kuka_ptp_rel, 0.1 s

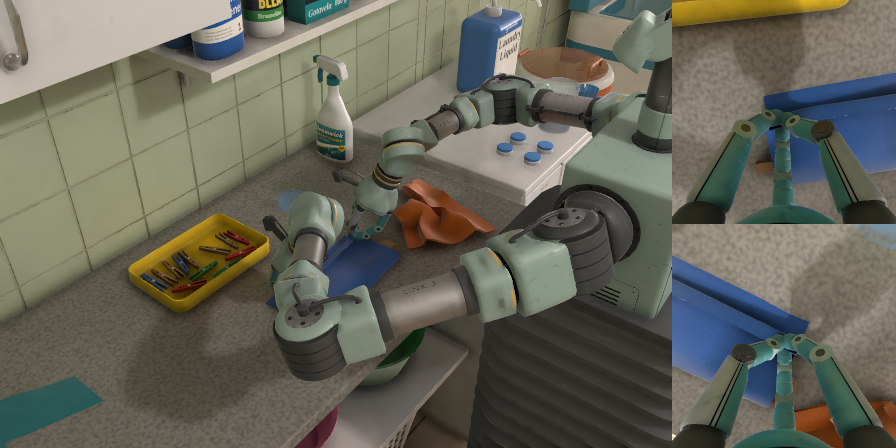R joints 80 14 -91 95 -145 86 -29, 556 46 40, 35 20 -91, 2 -98 -21, 0, tips 0 -5 148, 5 3 149, -8 5 149. L joints 68 54 -76 112 -148 90 -34, 545 274 41, 40 -5 -91, 37 -91 21, 0, tips 0 2 146, 6 -4 148, -8 -7 147. Torso joints 378. Camera -182 974 920, 53 -62 -59, -77 -64 -2

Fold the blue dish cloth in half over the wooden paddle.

R: PTP_REL {A1 -0.51, A2 -0.11, A3 0.24, A4 -0.50, A5 -0.31, A6 -0.10, A7 -0.39}
R: GRIP(19.2)
L: PTP_REL {A1 -0.34, A2 -0.01, A3 -0.06, A4 -0.21, A5 -0.11, A6 -0.43, A7 0.09}
L: GRIP(46.4)
